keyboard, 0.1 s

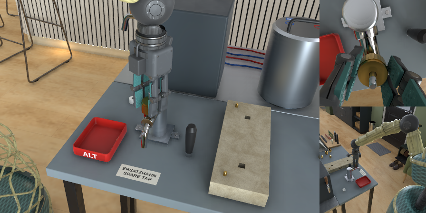R -10 441 627, 0 100 0, 70 0 -71, 37. Camera 595, 2 59 81, 100 -3 0

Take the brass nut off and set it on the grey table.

> a1 x9
